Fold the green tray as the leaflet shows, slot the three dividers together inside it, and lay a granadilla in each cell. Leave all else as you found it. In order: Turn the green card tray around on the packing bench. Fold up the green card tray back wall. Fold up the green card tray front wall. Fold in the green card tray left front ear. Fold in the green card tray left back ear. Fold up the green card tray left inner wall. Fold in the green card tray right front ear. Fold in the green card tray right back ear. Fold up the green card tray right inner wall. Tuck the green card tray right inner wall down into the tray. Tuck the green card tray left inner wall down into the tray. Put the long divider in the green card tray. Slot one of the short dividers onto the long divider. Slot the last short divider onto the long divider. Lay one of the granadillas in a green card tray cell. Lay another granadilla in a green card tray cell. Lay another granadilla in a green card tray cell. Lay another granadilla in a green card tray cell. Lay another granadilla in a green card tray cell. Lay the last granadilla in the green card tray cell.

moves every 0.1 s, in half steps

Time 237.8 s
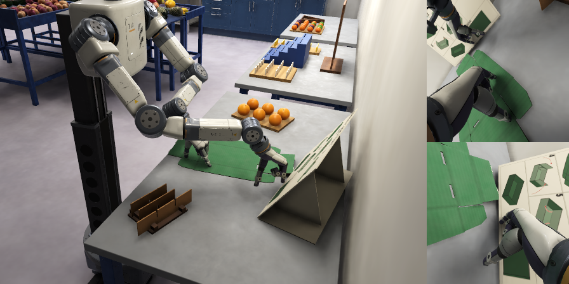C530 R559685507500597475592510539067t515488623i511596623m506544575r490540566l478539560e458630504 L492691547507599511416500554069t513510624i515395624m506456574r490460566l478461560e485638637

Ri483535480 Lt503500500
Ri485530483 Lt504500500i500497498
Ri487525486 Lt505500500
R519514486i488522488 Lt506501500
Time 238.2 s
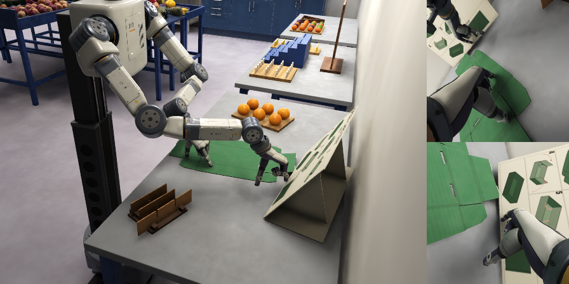C530 R559685507501597475592509539071t515488623i511603621m506544575r490540566l478539560e458630504 L492691548506599512416499554070t511510623i515392623m506456574r490460566l478461560e486638637

Ri490518490 Lt508502500i500499499
Ri491516492 Lt509501500
Ri492513494 Lt510500500
Ri493510496 Lt510496502
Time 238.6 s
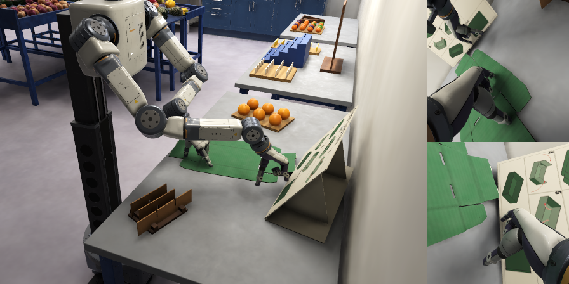C530 R560684507502597475592508538071t515488623i511603622m506544575r490540566l478539560e458630504 L492692548507599511416499555075t514513622i515390622m506456574r490460566l478461560e486638637

R513516486i495508497 Lt510494502
R502514496i496505499 Lt510494502i500501500
R488510503i497504499 Lt508494501i500501500
R479510510i498502500 Li500502500
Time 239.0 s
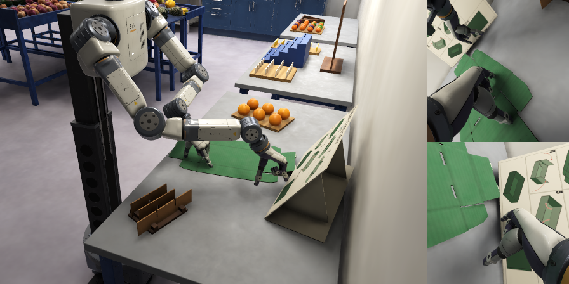C530 R558685508501597474593509537072t515488623i510605622m506544575r490540566l478539560e456631503 L493692547506599511416499555075t516514622i515391622m506456574r490460566l478461560e486638637

R478508515i500498500 Lt506494501
R476502517i503499501
R474498517i505501501 Lt504495501i501502500
R478500515
